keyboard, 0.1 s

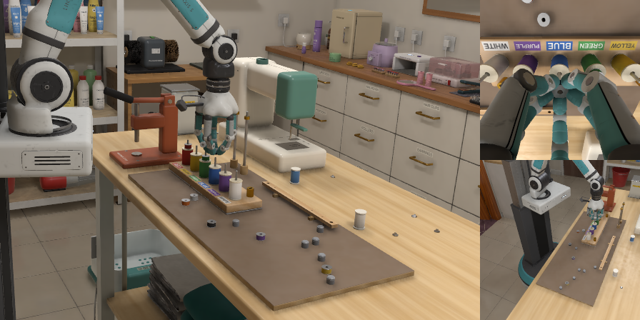R -37 478 1578, 0 100 0, 42 0 91, 14, tips 0 -15 146, 15 -4 147, 9 12 146, -9 12 147, -15 -5 146. Camera 1410, 2 31 95, 100 -5 0

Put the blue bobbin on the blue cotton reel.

> f2 x14
